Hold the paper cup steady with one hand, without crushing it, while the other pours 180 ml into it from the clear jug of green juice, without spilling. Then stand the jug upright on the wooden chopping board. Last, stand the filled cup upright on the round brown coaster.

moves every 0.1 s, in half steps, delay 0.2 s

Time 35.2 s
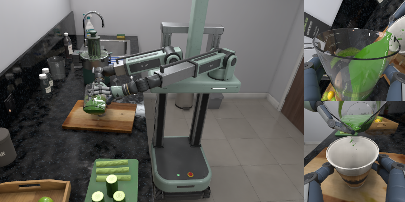C532 R432677526518534408402500481071t500454646i512543647m488541646e446650585 L434653499406532491523584548107t500564646i512440647m488440647e512633520

L503494503492500501500
L503494503493500499500
L503494503493500499500
L502492501494500501500
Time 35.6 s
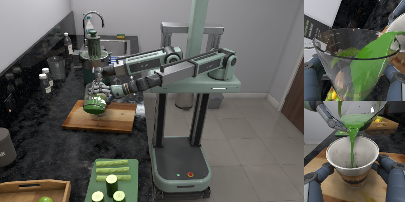C532 R432677526518534408402500481071t500454646i512543647m488541646e446650585 L434652500406531489523587544107t500564646i512440647m488440647e512632522

L502492501494500501500
L502494501494500501500
L503494503493500499500
L503494503493500499500
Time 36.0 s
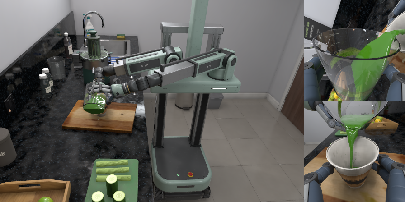C532 R432677526518534408402500481071t500454646i512543647m488541646e446650585 L434652500406531488523588541107t500564646i512440647m488440647e512632522

L503494503492500501500
hold
L503494503494500501500
L503494503494500501500
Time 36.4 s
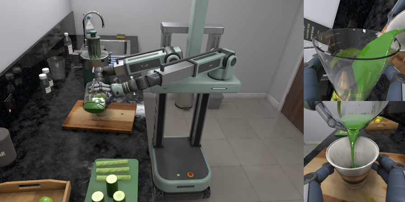C532 R432677526518534408402500481071t500454646i512543647m488541646e446650585 L434651500406530487524590537107t500564646i512440647m488440647e512632523

L503492503493500499500
L503494503492500501500
L502494501
L503494503494500501500
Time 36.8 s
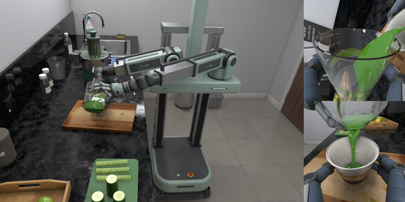C532 R432677526518534408402500481071t500454646i512543647m488541646e446650585 L434651501406530486524591534107t500564646i512440647m488440647e512632524

L503492503493500499500t500460499i500531500m500531500
L503492503493500499500
L503492503493500499500
L502494501494500501500
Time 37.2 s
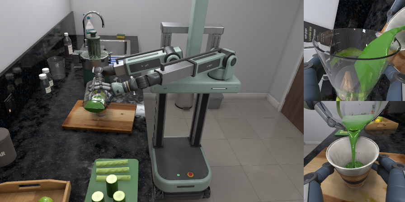C532 R432677526518534408402500481071t500454646i512543647m488541646e446650585 L434650501406529485524592531107t500564646i512440647m488440647e512632525

L503494503494500501500
L503494503494500501500
hold
hold
